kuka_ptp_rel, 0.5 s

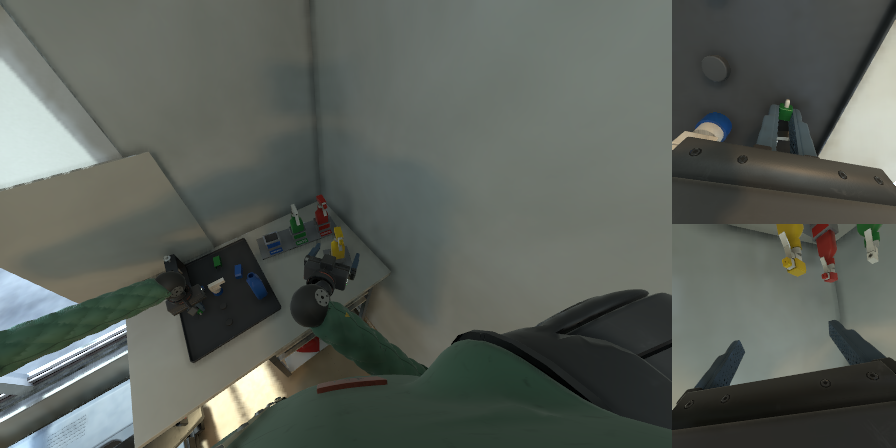R joints -7 13 -43 140 -63 -96 54, 491 -130 348, 77 -52 -36, 56 83 0, 110. L joints 50 60 -91 101 60 -60 69, 602 399 20, 0 0 -100, -34 94 0, 15. Torso joints 944. Base. Camera 134 -17 901, 63 -19 -75, -29 -96 0

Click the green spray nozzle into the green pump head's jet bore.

R: PTP_REL {A1 -0.01, A2 0.05, A3 0.08, A4 -0.03, A5 0.11, A6 0.04, A7 0.05}
L: PTP_REL {A1 4.92, A2 -0.52, A3 -1.14, A4 4.62, A5 1.02, A6 -4.78, A7 -15.56}
L: GRIP(9.4)
